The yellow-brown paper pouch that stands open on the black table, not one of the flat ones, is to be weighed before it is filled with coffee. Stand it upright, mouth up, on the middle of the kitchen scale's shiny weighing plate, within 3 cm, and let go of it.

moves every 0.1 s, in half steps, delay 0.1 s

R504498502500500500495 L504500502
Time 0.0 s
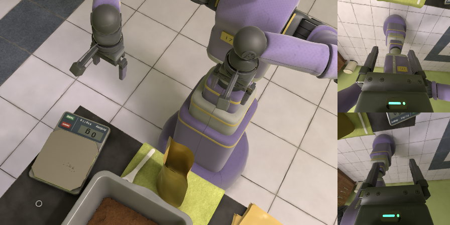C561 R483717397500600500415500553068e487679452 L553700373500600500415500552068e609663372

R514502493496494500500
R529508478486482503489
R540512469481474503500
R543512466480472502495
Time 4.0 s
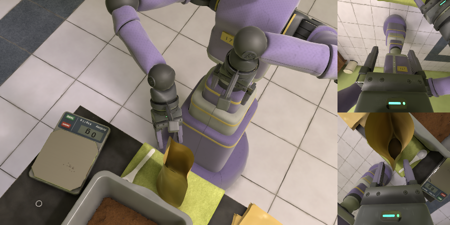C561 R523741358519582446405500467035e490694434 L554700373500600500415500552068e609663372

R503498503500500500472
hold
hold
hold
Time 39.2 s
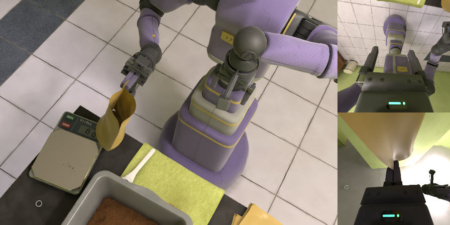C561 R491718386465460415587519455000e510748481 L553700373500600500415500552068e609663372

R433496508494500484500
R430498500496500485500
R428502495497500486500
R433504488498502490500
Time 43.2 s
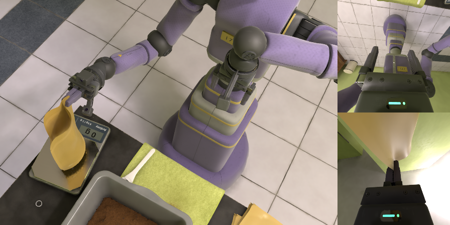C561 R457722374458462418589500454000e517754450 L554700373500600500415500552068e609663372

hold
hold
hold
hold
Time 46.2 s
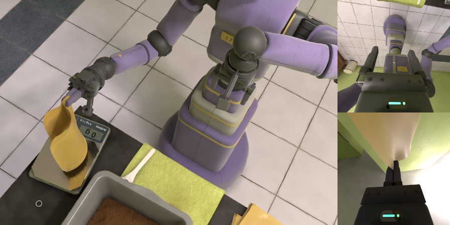C561 R457722374458462418589500454000e517754450 L554700373500600500415500552068e609663372

hold
hold
hold
hold
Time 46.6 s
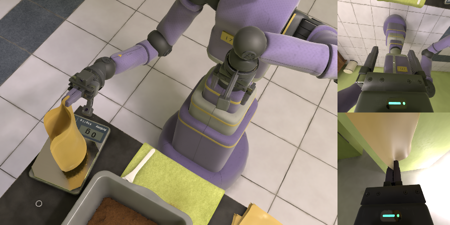C561 R457722374458462418589500454000e517754450 L554700373500600500415500552068e609663372

hold
hold
hold
hold
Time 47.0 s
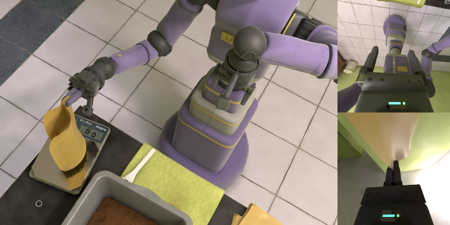C561 R457722374458462418589500454000e517754450 L554700373500600500415500552068e609663372

hold
hold
hold
R491508492
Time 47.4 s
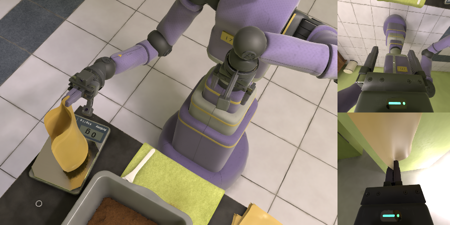C561 R457722374458462418589500454000e517754450 L554700373500600500415500552068e609663372

R477520482
R479526482
R488528493
R497526516491498500500
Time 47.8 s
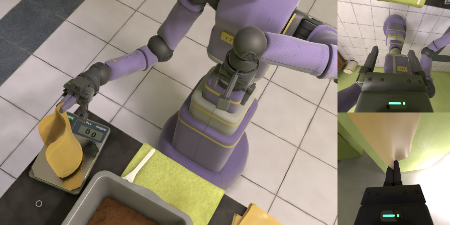C561 R453726371458462418589500455000e518753444 L553700373500600500415500552068e609663372

R504522537480500500500
R505512528485502500500
hold
hold
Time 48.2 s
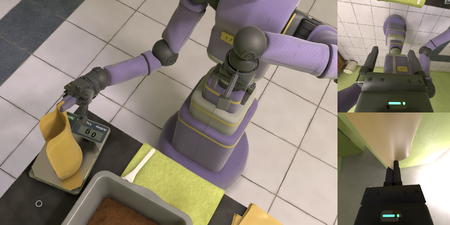C561 R453731375458454421589496455000e522754441 L554700373500600500415500552068e609663372

hold
hold
hold
hold
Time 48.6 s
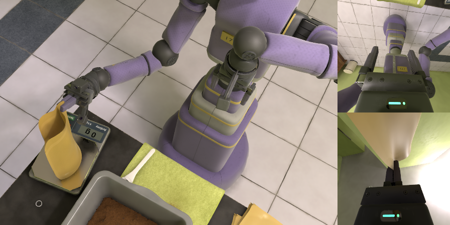C561 R453731375458454422589496455000e522754441 L554700373500600500415500552068e609663372

hold
hold
hold
hold
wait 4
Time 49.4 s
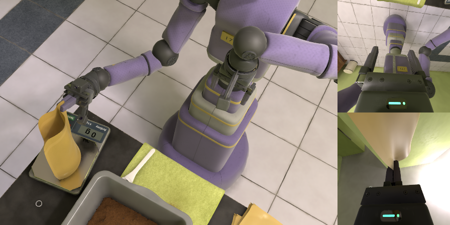C561 R453731375458455422589496455000e522754441 L554700373500600500415500552068e609663372

hold
hold
hold
hold
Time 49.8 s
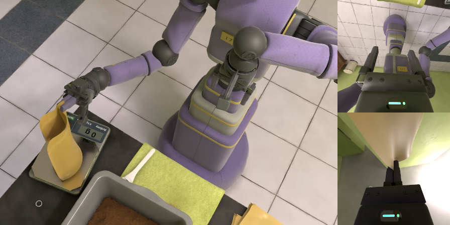C561 R453731375458455422589496455000e522754441 L554700373500600500415500552068e609663372

hold
hold
hold
hold
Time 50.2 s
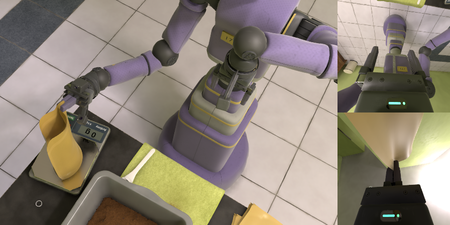C561 R453731375458455422589496455000e522754441 L554700373500600500415500552068e609663372

hold
hold
hold
hold
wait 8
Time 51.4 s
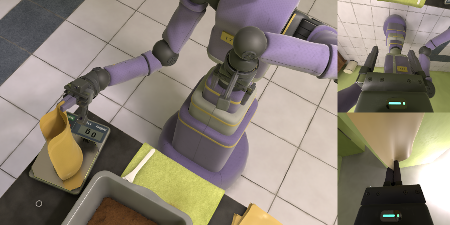C561 R453731375458455422589496455000e522754441 L554700373500600500415500552068e609663372

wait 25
R504500502
R504502502
hold
hold
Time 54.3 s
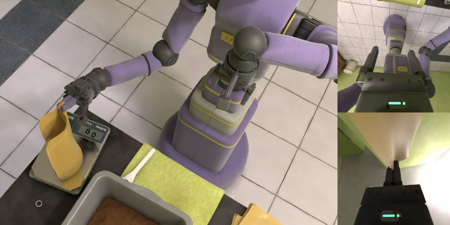C561 R453732375458455422589496455000e522754441 L554700373500600500415500552068e609663372

hold
hold
hold
hold
hold
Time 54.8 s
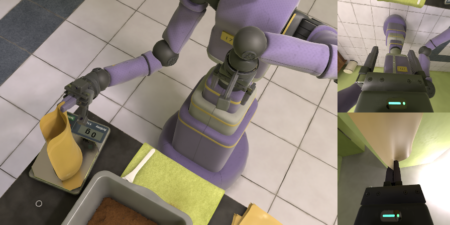C561 R453732375458455422589496455000e522754441 L554700373500600500415500552068e609663372

hold
hold
hold
hold
